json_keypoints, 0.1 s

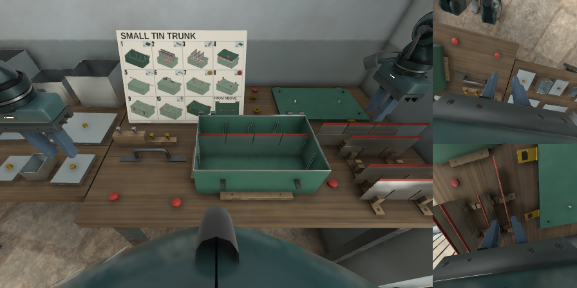R 530 -438 945, 0 0 -100, 100 0 0, 28. L 354 307 990, 0 0 -100, 0 100 0, 30. Base. Head 0 48. Camera 108 0 1285, 67 0 -74, 0 -100 0
{"right": {"points": [530.4, -438.0, 1064.9, 506.0, -437.5, 945.0, 553.7, -437.7, 944.8]}, "left": {"points": [354.0, 307.4, 1109.9, 354.1, 332.3, 989.9, 354.2, 282.3, 989.9]}, "base": [0.0, 0.0, 0.000], "head": [0.000, 0.839]}

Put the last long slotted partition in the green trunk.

{"right": {"points": [534.0, -469.2, 1056.9, 510.0, -469.5, 936.9, 557.6, -469.6, 936.9]}, "left": {"points": [353.9, 307.2, 1109.7, 353.9, 332.3, 989.8, 353.9, 282.3, 989.7]}, "base": [-0.1, -0.1, 0.000], "head": [0.001, 0.839]}
